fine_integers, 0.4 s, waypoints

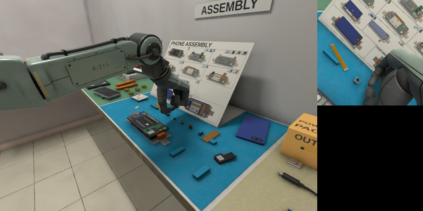R 582 207 31, 0 0 -100, 90 44 0, 0, tips 22 45 129, 25 67 131, 8 52 81, -13 49 72. Camera 374 -263 301, 29 86 -43, 94 -34 -4
58189,20726,3084,16583,26658,0,0,2244,4483,12872,2484,6733,13062,822,5235,8061,-1331,4865,7215

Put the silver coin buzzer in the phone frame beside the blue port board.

51880,23768,4276,18200,25605,26,44,2329,5043,12617,2571,6223,12812,823,5287,7657,-1333,4989,6863
